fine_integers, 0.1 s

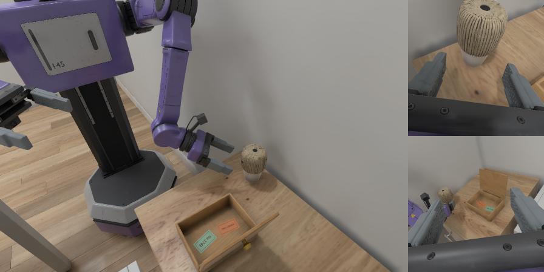R 498 -108 344, 69 68 -26, 69 -72 -6, 94. L 569 263 76, 59 66 -47, 74 -67 0, 82. Camera 928 -30 550, -67 39 -63, 55 83 -6
49807,-10848,34423,-20229,-7543,-15126,9400,56946,26342,7585,-21769,-9696,-13042,8200

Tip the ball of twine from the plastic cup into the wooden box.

49814,-10832,34435,-20231,-7541,-15126,9400,58218,27899,5594,-21776,-9694,-13031,8200
